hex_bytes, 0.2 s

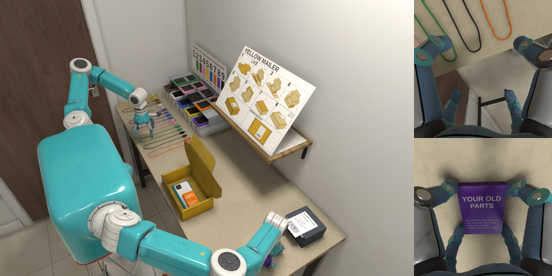R 230 1035 513, 0 100 1, 17 1 -99, 78, tips 0 -47 123, 42 0 123, 0 45 123, -44 0 123. L -331 920 1125, 0 100 -2, 78 -1 -62, 96, tips 0 55 123, 55 0 123, 0 -55 123, -55 0 123. Base. Camera 1900, 0 65 76, 100 0 0

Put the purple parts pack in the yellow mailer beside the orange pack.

7FC7F872B8008008008008008008008008008008008008008008008008008008008008008003CD800800800800800800800800800800800800800800800
